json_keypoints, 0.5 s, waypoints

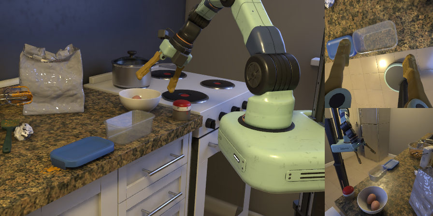R 238 -382 172, 49 -19 -85, -86 -30 -42, 100. Camera 419 783 459, -16 -94 -30, -99 16 3
{"arm": {"points": [179.6, -359.1, 274.2, 289.2, -364.6, 197.1, 186.4, -400.2, 146.7]}}

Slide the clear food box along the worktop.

{"arm": {"points": [205.7, -386.9, 213.0, 290.9, -386.6, 109.4, 205.4, -470.7, 108.3]}}
